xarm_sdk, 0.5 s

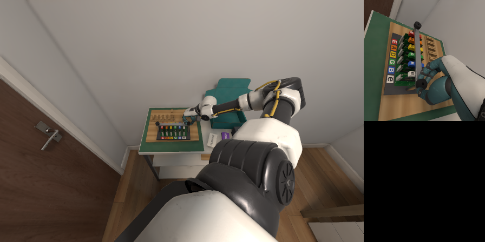R 363 -479 121, -1 0 -100, 96 27 -1, 16, tips 15 32 124, 25 62 125, 5 63 125, -10 42 56, -21 41 51. Base. Head -47 49. Camera 42 -62 754, 44 -48 -76, -74 -68 0
arm.set_servo_cartesian([362.7, -479.1, 121.4, -179.6, -0.2, 105.9])
arm.set_gripper_position(141)
arm.move_thumb(15.4, 31.5, 123.7)
arm.move_index(25.2, 62.0, 125.3)
arm.move_middle(5.1, 62.9, 125.0)
arm.move_ring(-10.1, 42.0, 56.1)
arm.move_little(-21.5, 41.1, 51.1)
base.move(0.0, 0.0, 0.0)
head.move(-47.4, 49.4)

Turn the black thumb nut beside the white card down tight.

arm.set_servo_cartesian([363.1, -478.9, 121.3, -179.9, -0.3, 93.2])
arm.set_gripper_position(7)
arm.move_thumb(16.5, 53.9, 115.6)
arm.move_index(22.2, 49.8, 121.2)
arm.move_middle(5.7, 51.2, 119.5)
arm.move_ring(-10.5, 42.3, 55.6)
arm.move_little(-21.1, 41.1, 51.0)
base.move(-0.1, 0.0, 0.0)
